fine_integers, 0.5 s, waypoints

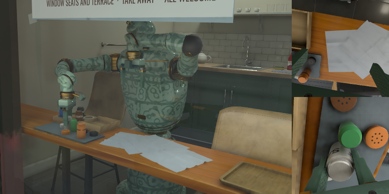R 574 -141 48, -1 0 -100, 87 50 -1, 39. L 394 120 254, 0 0 -100, 0 100 0, 110. Base. Camera 1525 1072 474, -78 -60 -19, -61 79 4
57371,-14141,4771,-15729,-27167,110,3895,39429,11980,25412,-2,-31402,-2,11000,0,0,0

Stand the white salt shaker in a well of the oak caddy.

55074,-14687,12074,-13271,-28444,-4,23,39411,11980,25424,-1,-31410,-1,11000,16,16,0
